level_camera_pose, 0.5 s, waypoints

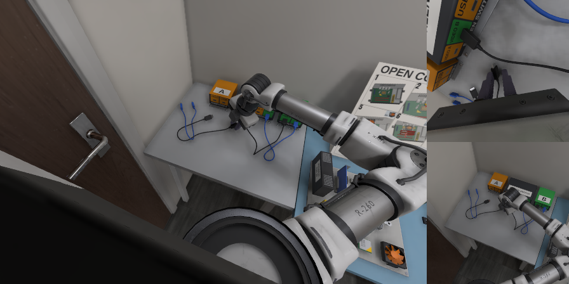R 86 546 477, -15 96 25, 50 29 -82, 19. Camera 574, 0 81 58, 100 0 0
R522637369485596525550529418019

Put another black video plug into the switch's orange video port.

R520639371481592533548538421019
